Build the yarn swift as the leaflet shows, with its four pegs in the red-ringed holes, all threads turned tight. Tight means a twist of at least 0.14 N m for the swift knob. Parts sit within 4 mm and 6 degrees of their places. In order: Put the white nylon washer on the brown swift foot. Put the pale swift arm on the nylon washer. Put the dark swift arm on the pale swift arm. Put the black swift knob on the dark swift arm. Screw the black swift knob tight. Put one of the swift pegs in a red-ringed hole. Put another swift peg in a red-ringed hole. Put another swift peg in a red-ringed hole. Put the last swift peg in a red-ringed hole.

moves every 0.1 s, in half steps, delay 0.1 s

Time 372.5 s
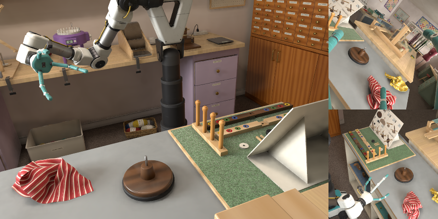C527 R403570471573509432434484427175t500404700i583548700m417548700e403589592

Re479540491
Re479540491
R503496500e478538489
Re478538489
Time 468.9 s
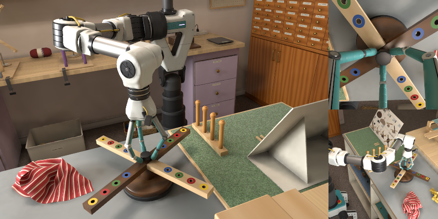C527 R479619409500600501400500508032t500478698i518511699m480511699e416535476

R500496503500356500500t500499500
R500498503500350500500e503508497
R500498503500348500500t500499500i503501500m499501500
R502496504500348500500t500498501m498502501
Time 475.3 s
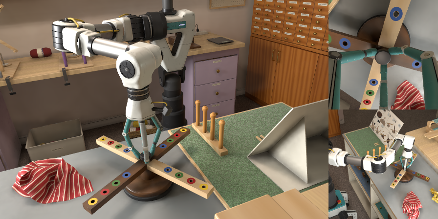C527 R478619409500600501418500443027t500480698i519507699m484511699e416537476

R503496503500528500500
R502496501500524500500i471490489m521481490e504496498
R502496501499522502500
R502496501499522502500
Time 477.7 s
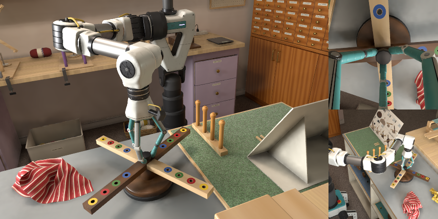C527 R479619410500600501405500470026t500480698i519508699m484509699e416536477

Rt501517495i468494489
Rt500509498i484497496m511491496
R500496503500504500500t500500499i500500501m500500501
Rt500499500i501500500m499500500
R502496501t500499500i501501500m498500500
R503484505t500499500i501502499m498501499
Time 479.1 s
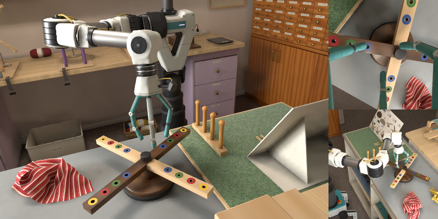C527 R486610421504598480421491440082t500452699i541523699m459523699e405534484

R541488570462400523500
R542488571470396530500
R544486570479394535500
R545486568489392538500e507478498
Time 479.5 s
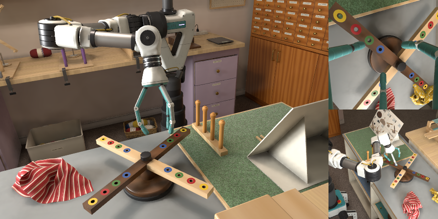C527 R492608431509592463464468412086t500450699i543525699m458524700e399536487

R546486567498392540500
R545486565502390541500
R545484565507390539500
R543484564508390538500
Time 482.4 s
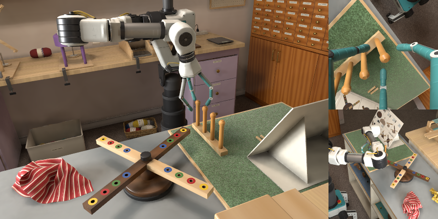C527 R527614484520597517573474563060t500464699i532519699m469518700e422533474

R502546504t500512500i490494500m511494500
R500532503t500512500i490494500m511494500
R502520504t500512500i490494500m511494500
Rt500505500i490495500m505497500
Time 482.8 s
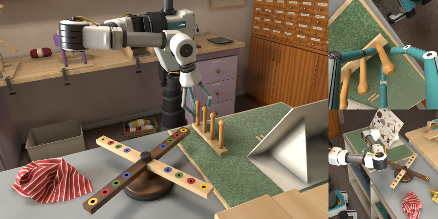C527 R527622484520596517573474563030t500480699i520511699m482511700e423536473

Rt500505500i496498500m505497500
Rt500501500m501499500
R500498503t500509497i491495496m511493496
Rt500516493i481489491m521488490
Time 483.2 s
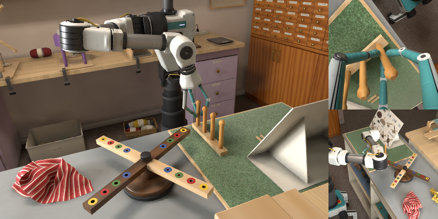C527 R527624484520596517573474563015t500487700i512507700m488507700e423537473

R502496501t500517493i480488491m521487490
R502492501m521488490
R502480501t500512496i483491493m518488492
R502466501
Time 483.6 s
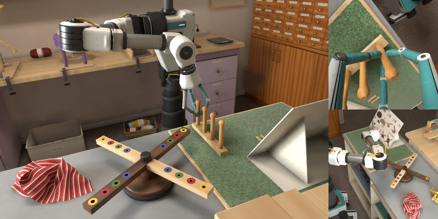C527 R527624484520596517573474563010t500490698i511506698m490507699e423537473

R495440496497502503500
R489416485495506506500
R471402460484518513500e485442519
R453404435473532520500t500513495i482490492m520488490e481436523
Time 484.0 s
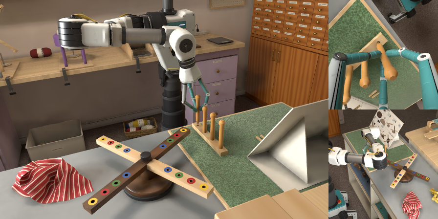C527 R526614482519597515575476562011t500489698i511506698m490507699e422531475

R438418418466548519500t500515494i479488491m523486489e465442530
R430434406463562513500t500517493i476487489m525485487
R422448397466574503500t500519493i475487488m526484487
R415458389469582493500t500518493
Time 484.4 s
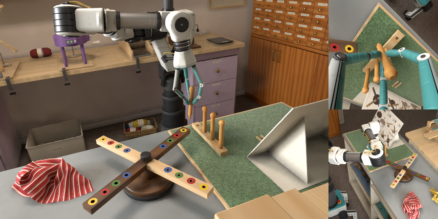C527 R516602467511599494590492543010t500490698i510506698m490507699e416524480

R411466382472588484500
R408474380473588480500e412530550
R406478378474588476500e424532548
R407480377473588473500t500516494i478488490m524485488
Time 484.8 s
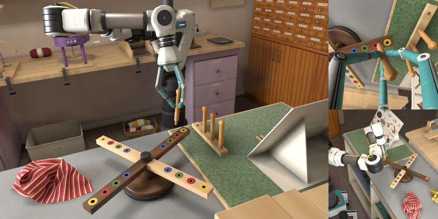C527 R504597450511596476599489504010t500490698i510506698m490506699e406526485

R409484375477588471500t500511496i483492493m519488491
R407486374482588472500t500514496i480490492m521487490
R407488371486588470500t500511496i483492493m519488491
R406490368491586470500t500513496i481491493m520488491e481520513
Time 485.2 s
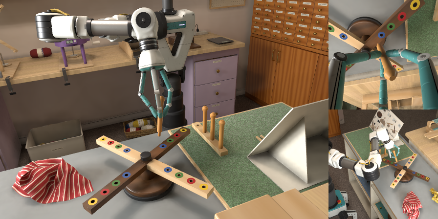C527 R489594428510591460587472460010t500489698i510506698m490506699e397531491

R406490368497586469500e491512505
R405492367503584468500t500512496i483492494m519489492e505506494
R409492365517580473500t500514495i480490492m521487490e529496475
R411496366530572476500t500516494i478489490m524486488e558484455
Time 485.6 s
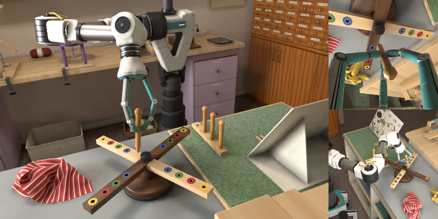C527 R473593406505589455554459426010t500489698i510506699m490506699e395534492

R417498372539558481500t500514495i480491492m521487490
R425506384538542485500t500517494i477489490m525485488
R439514408529526490500t500518493i475488489m526484487
R454524433518516494500
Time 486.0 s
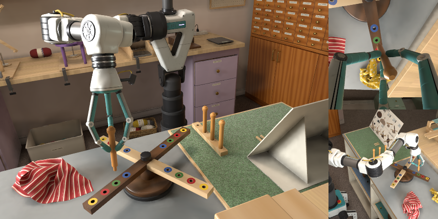C527 R459594386502596472520472406010t500489698i510506698m490506699e406531483

R471526460i476488489m526485487
R484522482503504500500t500515495i479490491m523486489
Rt500511496i484492493m519489491
Ri483492493
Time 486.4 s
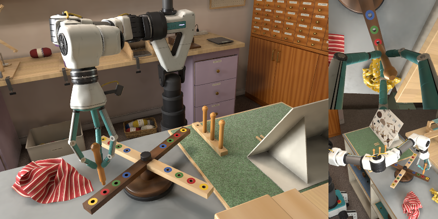C527 R453598377503598480513479403010t500490698i510506698m490506699e415532478

hold
R503498503
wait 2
R502496504
hold
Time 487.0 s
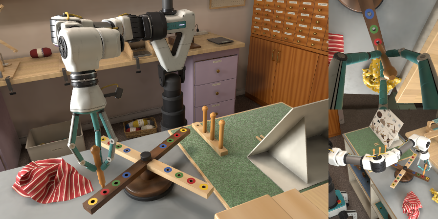C527 R453599377503598480513479403010t500489698i510506698m490506699e415533478

hold
R503500505
R505504507
R504508508
R504508508
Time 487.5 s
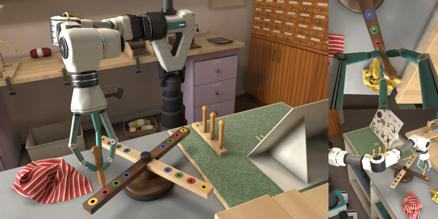C527 R453600377503598480513479403010t500489698i510506698m490506699e415533478

R502508507
R503508505
R503510505
R502510504
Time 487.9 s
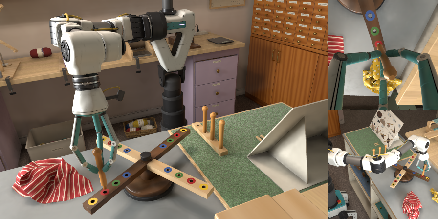C527 R454602378503598479513479403010t500489698i510506698m490506699e414534478

R502512504
R502512504
R502512504
R502510504
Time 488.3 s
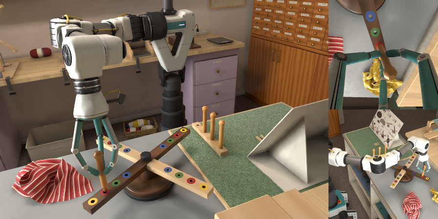C527 R454604378503598480513479403010t500489698i510506698m490506699e414534478

R502510504
R500510503
R500512503e504500498
R500510503e503504500
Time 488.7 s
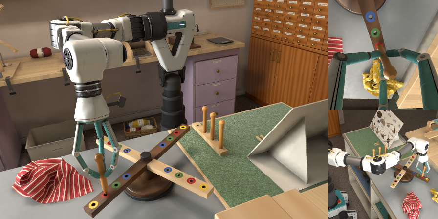C527 R454606378503598479513479403010t500489698i510506698m490506699e414535478

R502508504e503502500
R502506504t500513495i480491491m522487489
R500498503t500515495i477489490m525485488
Rt500516494i476488489m526484487
hold
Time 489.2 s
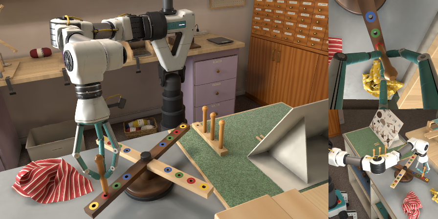C527 R454607378503598479513479403010t500490698i510507698m490506699e414535478

hold
Rm527485487
hold
R502496504t500517494i475487488m528484486
R502484504500500497500
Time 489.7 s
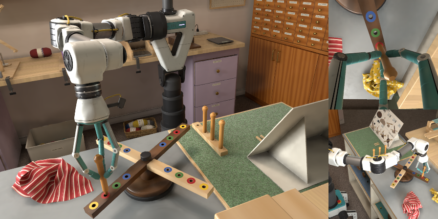C527 R454607378503598479513479403010t500490698i510507698m490507699e414535478

R500470503498500496500
R500460503t500511497i481492493m521488491
R500458503t500510497i482492493m520489491
R502466504
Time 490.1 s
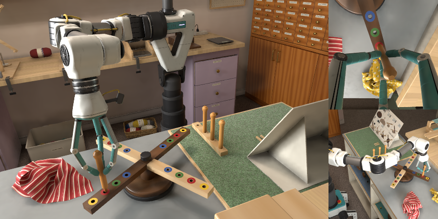C527 R454603378505598479512478403010t500489698i510506698m490506699e413534478

R502474504t499511496
R502482504
hold
hold
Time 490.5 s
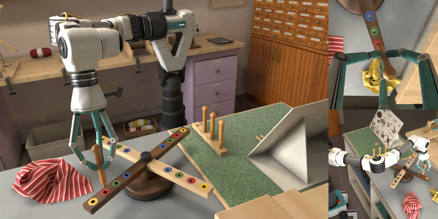C527 R454600378505598479512478403011t500489698i510506698m489506699e413533479

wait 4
R502496504
R502494504
hold
hold
hold
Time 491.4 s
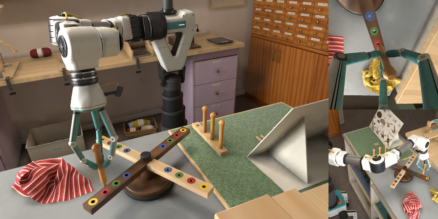C527 R454599378505598479512478403011t500489698i510506698m489506699e413533479

R502498504
R500502503
R499506502
R499508502
R499510502
R499510502
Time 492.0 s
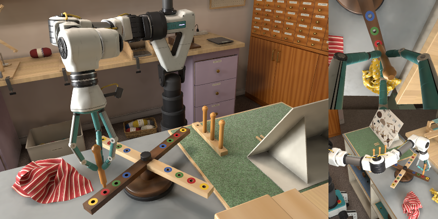C527 R453600378505598479512478403011t500489698i510506698m489506699e413533478

R499510502
R500510503
R500512503
R502512504
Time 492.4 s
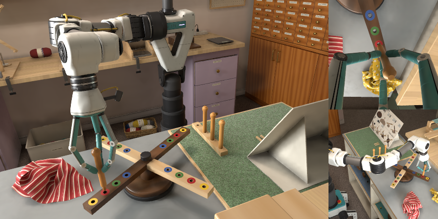C527 R453602378505598479512478403011t500489698i510506698m489506699e413534478

R502512504
R502510504
R500510503
R500510503
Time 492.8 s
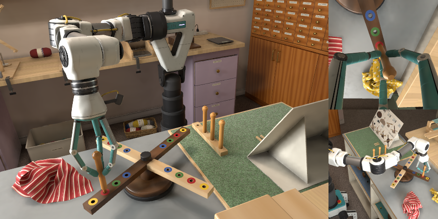C527 R453605378505598479512478403011t500489698i510506698m489506699e413535478

R502512504
R502512504
R502510504
R502506504
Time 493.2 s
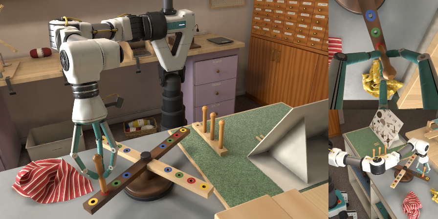C527 R453607378505598479512478403011t500489698i510506698m489506699e413536478

hold
hold
hold
R502498501t499509497i486493494m517492493
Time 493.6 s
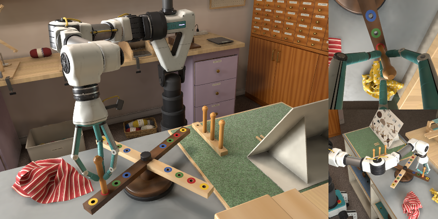C527 R453608378505598479512478403011t500489698i510506698m489506699e412536478

R502498501500502497500t500503499i495497498m507497498
R503496503t500499500i501500500m499500500
R502490504t500499500i501501500m499500500
R501468508500500500500t500498500i501501500m498501500
